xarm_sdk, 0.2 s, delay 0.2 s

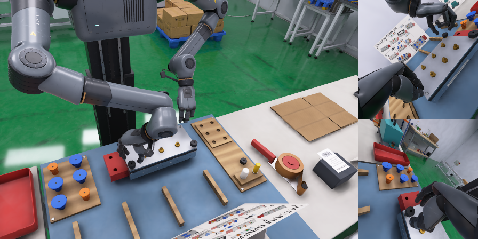R 419 -75 133, 1 0 -100, -77 -64 -1, 39, tips 17 19 123, 26 74 125, 6 75 124, -13 40 67. L 307 180 129, 1 0 -100, -96 26 -1, 0, tips 17 -41 123, 24 -52 125, 6 -50 124, -13 -42 61. Base. Camera 937 -230 821, -62 39 -68, 46 88 9
right.set_servo_cartesian([419.2, -74.7, 133.0, -179.7, -0.6, -50.2])
right.set_gripper_position(342)
right.move_thumb(16.8, 19.3, 123.5)
right.move_index(26.0, 74.2, 124.8)
right.move_middle(5.6, 74.6, 124.3)
right.move_ring(-13.1, 40.5, 67.0)
left.set_servo_cartesian([306.5, 179.8, 128.7, -179.3, 0.0, -105.3])
left.set_gripper_position(0)
left.move_thumb(16.7, -40.7, 123.4)
left.move_index(23.9, -52.0, 124.8)
left.move_middle(5.6, -50.2, 124.0)
left.move_ring(-13.4, -41.6, 60.6)
base.move(0.0, 0.0, 0.0)

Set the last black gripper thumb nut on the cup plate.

right.set_servo_cartesian([419.1, -74.7, 133.0, -179.7, -0.6, -50.3])
right.set_gripper_position(345)
right.move_thumb(16.9, 19.1, 123.5)
right.move_index(26.1, 74.0, 124.7)
right.move_middle(5.6, 74.8, 124.3)
right.move_ring(-13.2, 40.7, 67.2)
left.set_servo_cartesian([344.7, 210.4, 138.3, -179.7, -0.1, -113.0])
left.set_gripper_position(285)
left.move_thumb(16.6, -19.3, 124.2)
left.move_index(26.0, -73.8, 124.8)
left.move_middle(5.6, -74.0, 125.1)
left.move_ring(-13.3, -40.6, 65.7)
